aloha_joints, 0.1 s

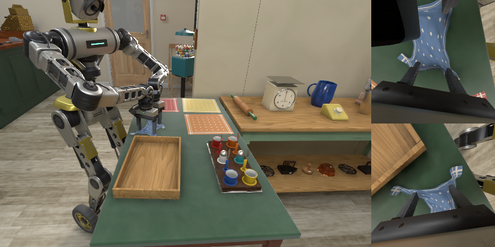R joints 63 10 -97 93 63 -81 -8, 345 28 25, -1 0 -100, -100 -9 1, 77. L joints 33 41 -66 119 47 -94 -33, 314 144 24, 0 0 -100, -98 18 0, 63. Torso joints 428. Base. Camera 909 -700 543, -38 80 -46, 89 45 4
[0.584, 0.712, -1.148, 2.070, 0.813, -1.637, -0.578, 0.58, 1.106, 0.173, -1.687, 1.630, 1.101, -1.417, -0.137, 0.70, 0.428, 0.000, 0.000, 0.000]

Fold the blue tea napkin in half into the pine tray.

[0.582, 0.713, -1.149, 2.064, 0.811, -1.630, -0.583, 0.58, 1.101, 0.172, -1.690, 1.624, 1.097, -1.412, -0.139, 0.70, 0.428, 0.000, 0.000, 0.000]
